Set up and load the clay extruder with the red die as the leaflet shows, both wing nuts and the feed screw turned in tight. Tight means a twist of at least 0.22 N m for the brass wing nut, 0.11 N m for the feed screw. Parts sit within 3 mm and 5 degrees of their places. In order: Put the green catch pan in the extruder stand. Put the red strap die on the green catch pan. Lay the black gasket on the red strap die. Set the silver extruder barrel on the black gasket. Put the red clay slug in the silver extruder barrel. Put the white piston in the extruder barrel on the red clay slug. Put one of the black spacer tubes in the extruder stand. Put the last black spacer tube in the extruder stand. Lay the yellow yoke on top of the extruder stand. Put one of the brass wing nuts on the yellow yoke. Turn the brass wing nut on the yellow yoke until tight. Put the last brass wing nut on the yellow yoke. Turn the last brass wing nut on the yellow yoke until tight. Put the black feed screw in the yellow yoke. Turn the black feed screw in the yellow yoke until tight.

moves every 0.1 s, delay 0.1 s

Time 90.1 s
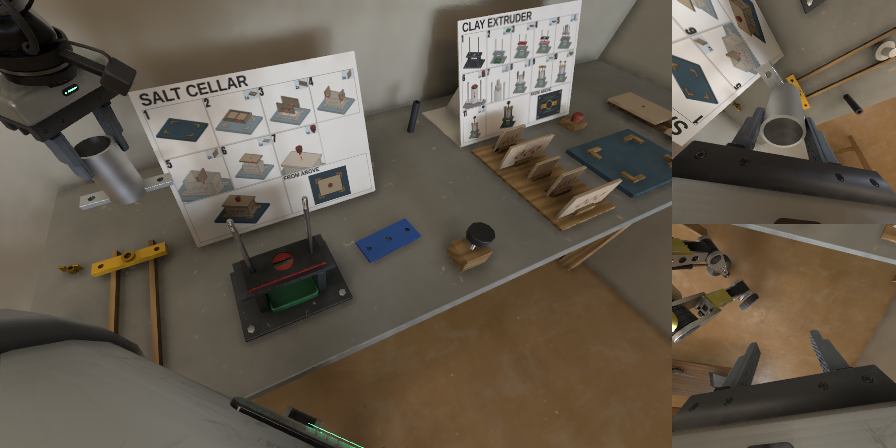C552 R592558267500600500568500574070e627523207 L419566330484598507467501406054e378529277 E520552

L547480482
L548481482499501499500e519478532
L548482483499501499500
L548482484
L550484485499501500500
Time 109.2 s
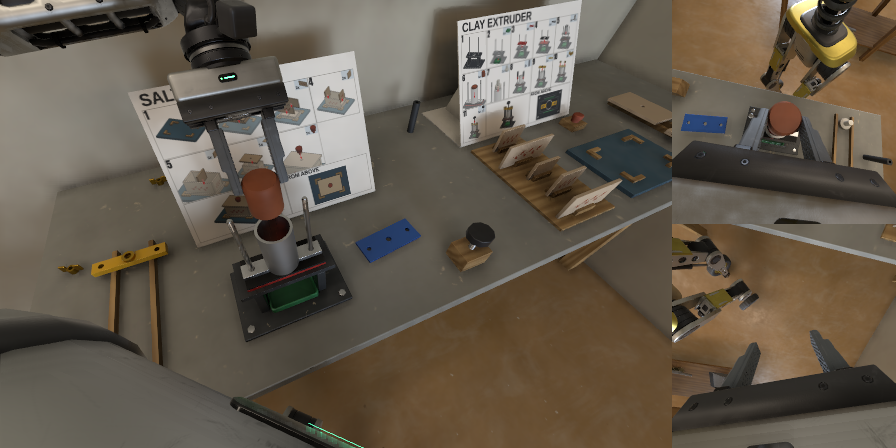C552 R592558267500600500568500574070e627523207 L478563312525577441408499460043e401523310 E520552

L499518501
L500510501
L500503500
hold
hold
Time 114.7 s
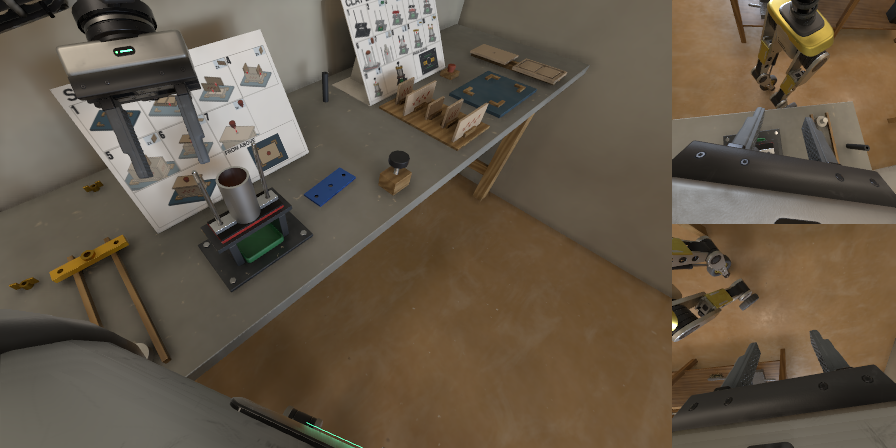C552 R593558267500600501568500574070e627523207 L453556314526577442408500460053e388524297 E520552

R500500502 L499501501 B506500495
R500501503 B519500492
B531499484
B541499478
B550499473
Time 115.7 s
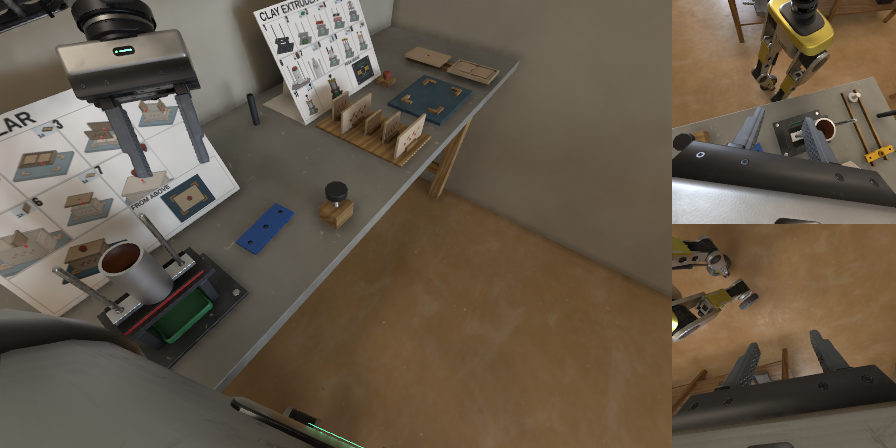C552 R593558267500600500568500574070e627523206 L453556314526577441408500460053e388524296 E520552

B553498471
R500500500 B544499475
B534499480
B523499487
R499500499 B511500494
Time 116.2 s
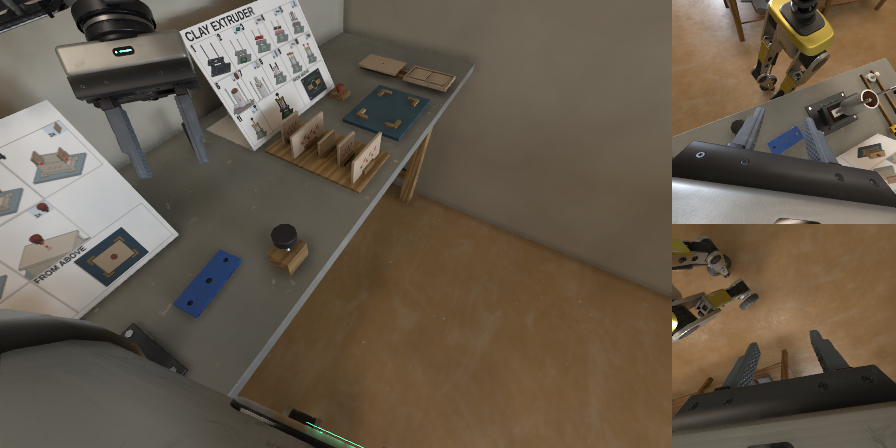C552 R593558267500600500568500574070e627523206 L453556314526577441408500460053e388524296 E520552

B502500501
B499500508
L499500499 B500500515
B502500521
R500500501 B503500528
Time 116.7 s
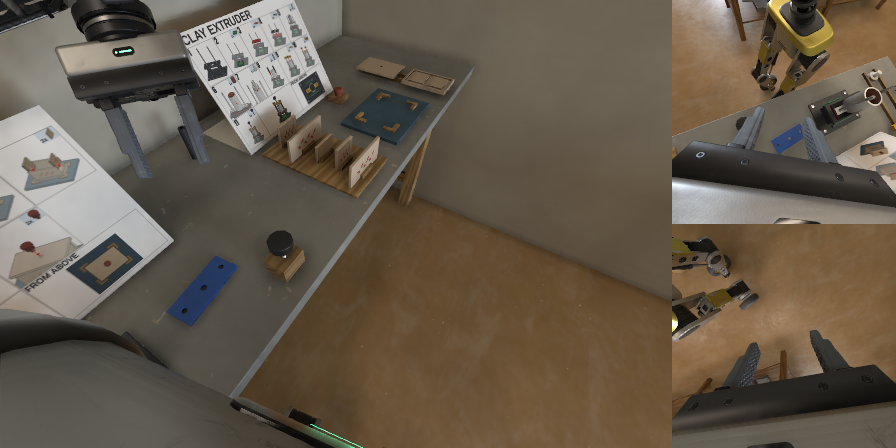C552 R592558267500600500568500574070e627523207 L453556314526577442408500460053e388524296 E520552

L499500500 B503500535
B503500541
B503500546
R500500501 B503501552
B504501558
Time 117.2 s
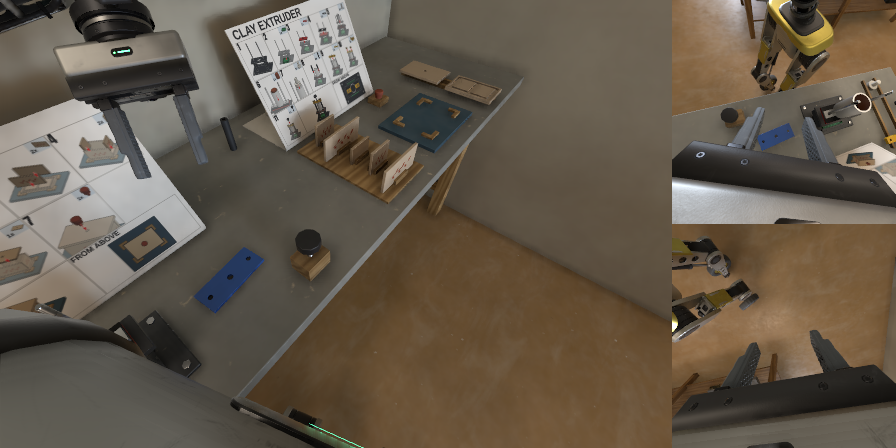C552 R592558267500600500568500574070e627523207 L453556314526577442408500460053e388524296 E520552

B504500562
L500500500 B504500566
R500500500 B504500570
B504500574
L499500500 B505500577
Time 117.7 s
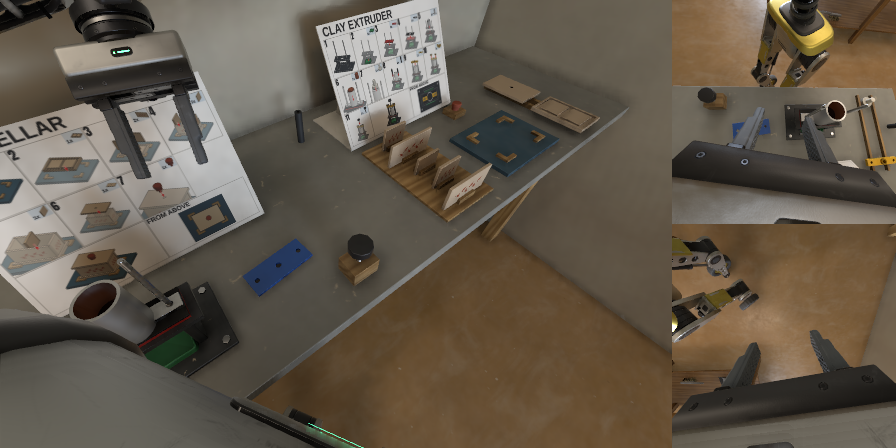C552 R592558268500600500568500574070e627523207 L453556314526577442408500460053e388524296 E520552

B505501579
B505501581
B505500582
B505500582
B505500582
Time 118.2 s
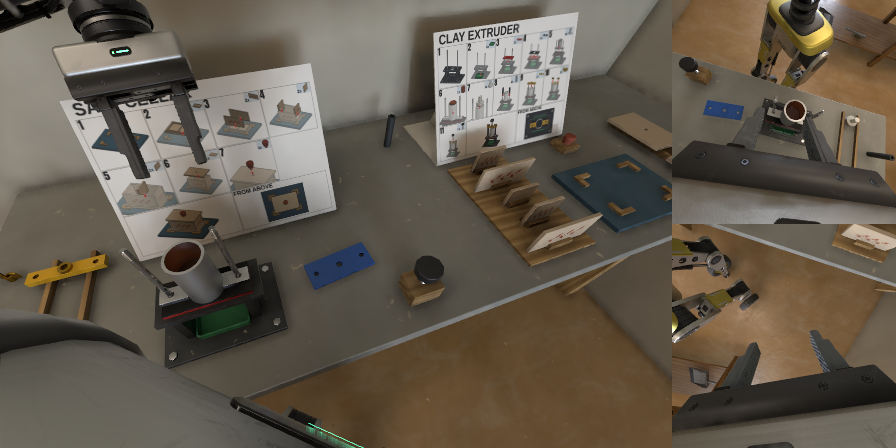C552 R592558268500600500568500574070e627523207 L453556314526577442408500460053e388524296 E520552

B505501582
B505501581
B505500579
B504500576
B504500573
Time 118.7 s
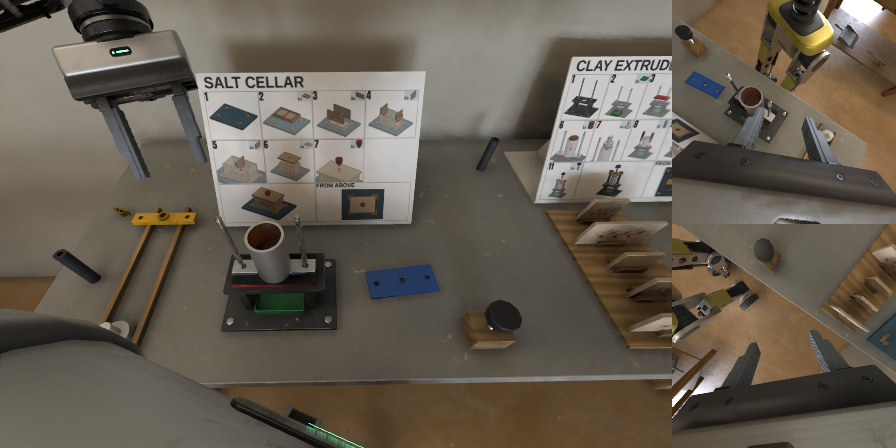C552 R592558268500600500568500574070e627523207 L453556314526577442408500460053e388524296 E520552

B504500570
B504500566
B504501562
B504500557
L500500500 B503500552
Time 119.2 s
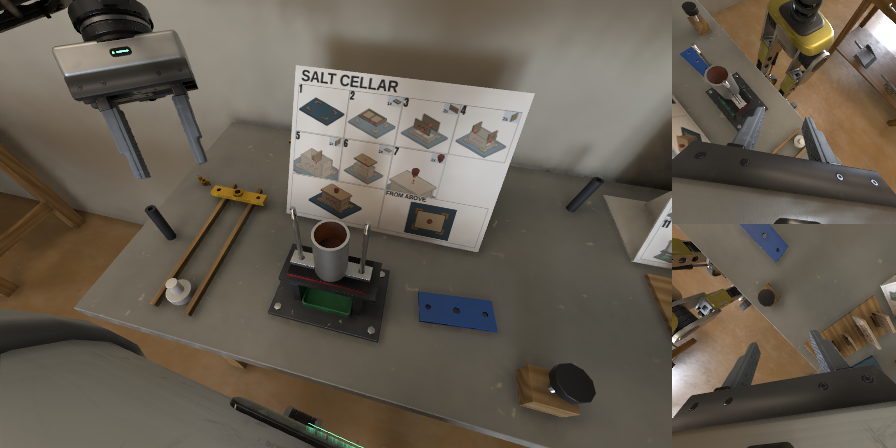C552 R592558268500600500568500574070e627523207 L453556314526577442408500460053e388524296 E520552

R500500499 B503500547
B503500541
B502500534
R501500500 L501500500 B501500527
L501500500 B501500521
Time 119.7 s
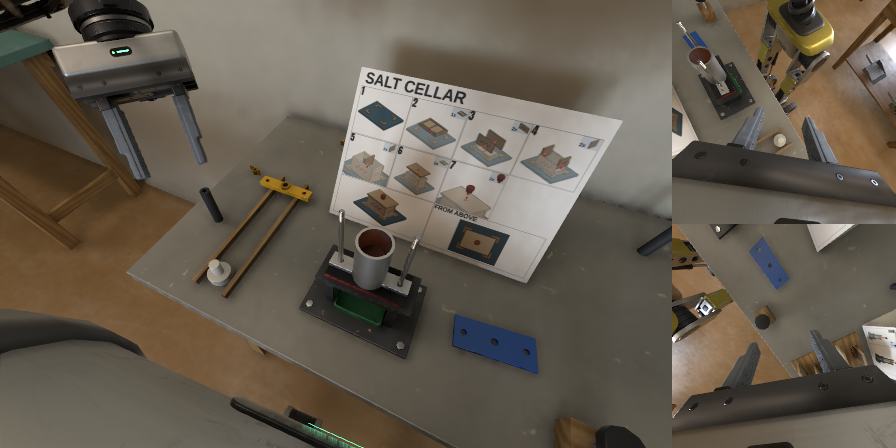C552 R592558267500600500568500574070e627523207 L453556313526577442408500460053e388524296 E520552

B501500515
B501500508
R500500499
hold
hold
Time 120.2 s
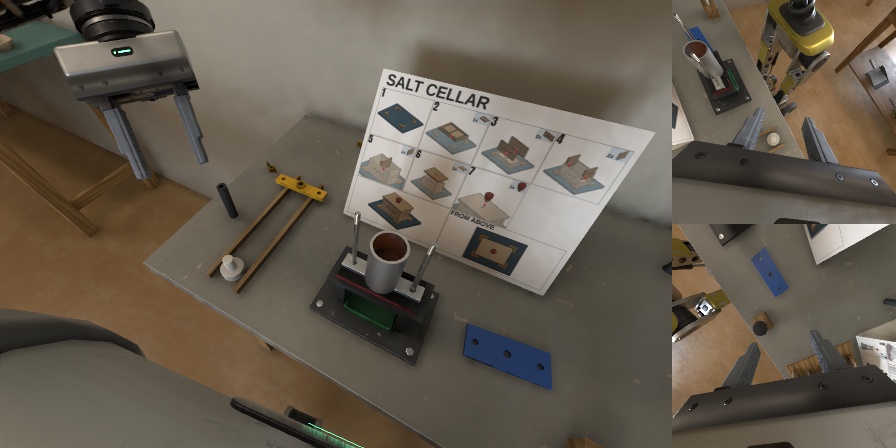C552 R592558267500600500568500574070e627523207 L453556314526577442408500460053e388524296 E520552

hold
L499514502503498502500
L498528504507495503497
L497534505510493505500
L497536505513492506500
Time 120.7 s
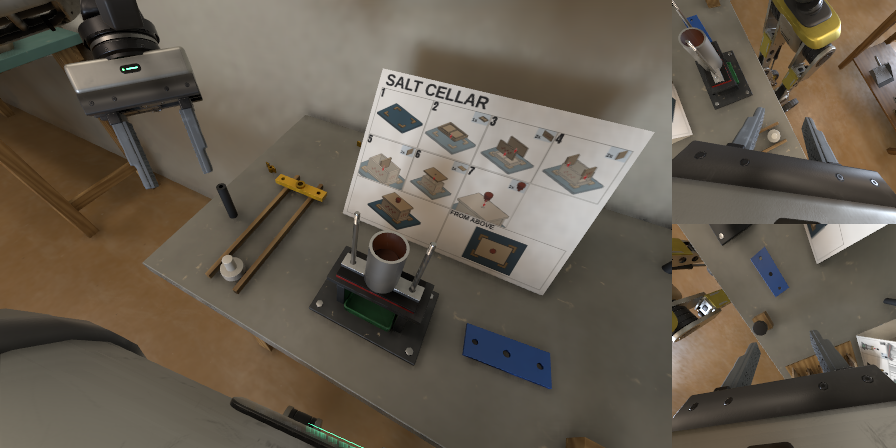C552 R592558267500600500568500574070e627523207 L453562314526580446410500457053e387526294 E520552

L497536505514492507500
L497536505513492508497
L498536505512491508500
L497535505513491508500
L497535505513492509500
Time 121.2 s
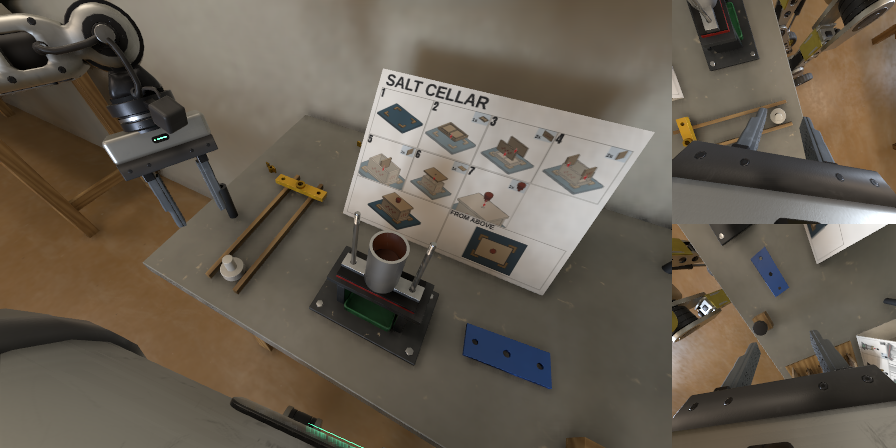C552 R592558267500600500568500574070e627523207 L451583317520593471418500443047e383528289 E520552

L497535504512492509500
L497535504511491509500
L497534504511491510497
L498532503509494508497
L499527501506496505500
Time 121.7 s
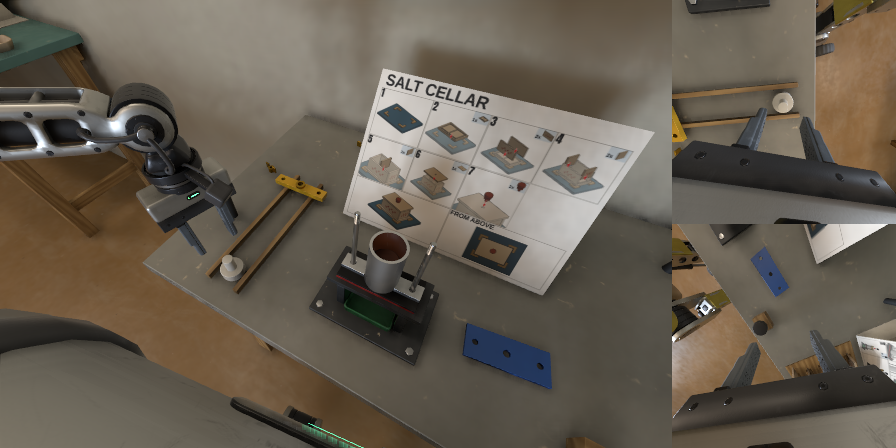C552 R592558267500600500568500574070e627523207 L449602320505600494428500430044e384531291 E520552

L499515501503497503500
hold
L500500500
hold
hold
L499509500e501498503
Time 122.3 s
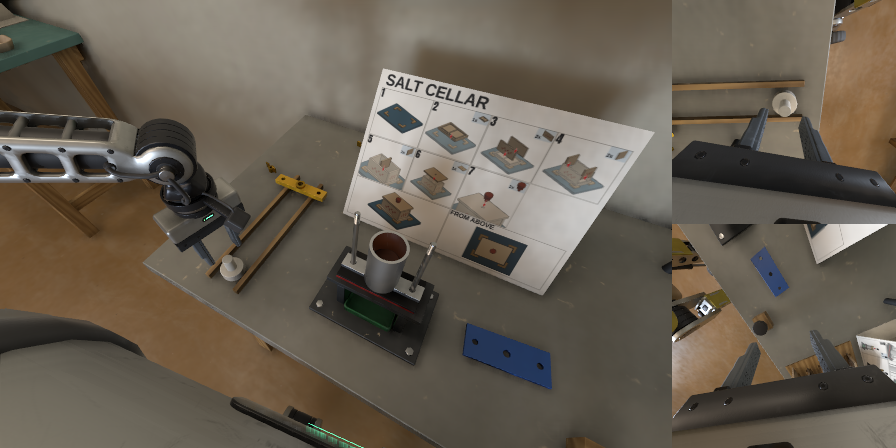C552 R592558267500600500568500574070e627523207 L449610320500600500431500427044e386532293 E520552

L499518499
L499519500
L500517499
L500510500
L500503500
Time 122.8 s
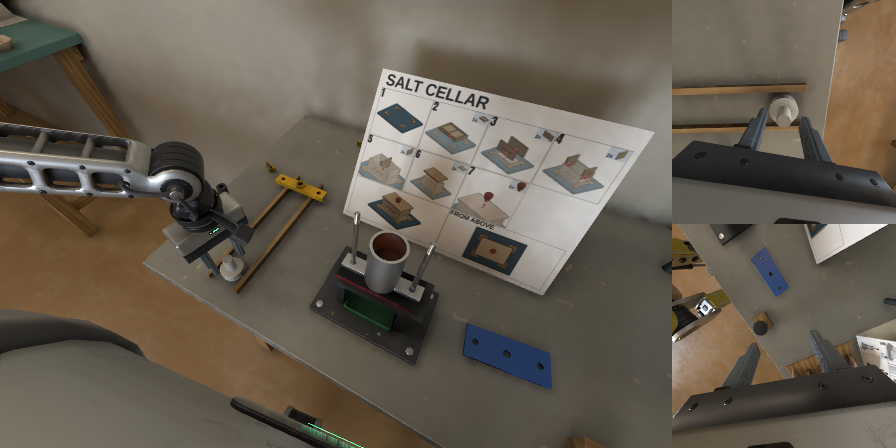C552 R592558267500600500568500574070e627523207 L449618320500600500431500427044e388533295 E520552

hold
L500500500500500500460
L500500500500500500460
L500500500500500500465
hold
hold
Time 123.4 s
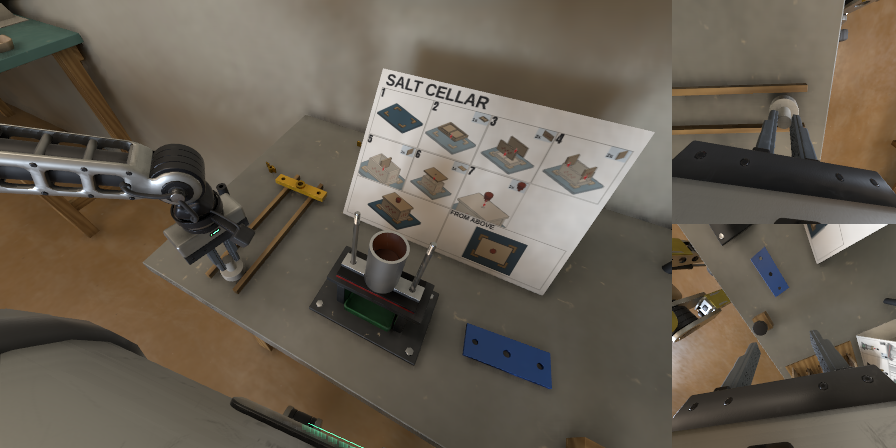C552 R592558267500600500568500574070e627523207 L449618320500600500431500427019e388534296 E520552

hold
L501485499
L503470498
L508461494
L514458490
L520458487
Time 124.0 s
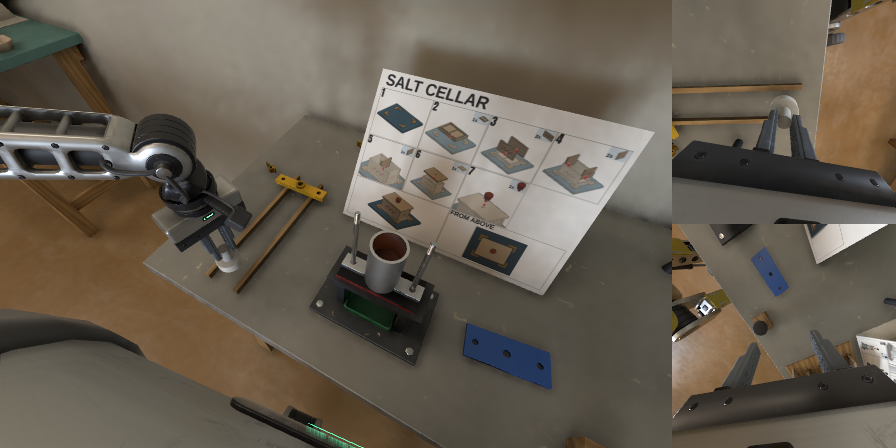C552 R592558267500600500568500574070e627523207 L452605318500600500431500427019e386531293 E520552

L524460485
L528462484
L530463485e521487525
L532465486e526482528
L534467487
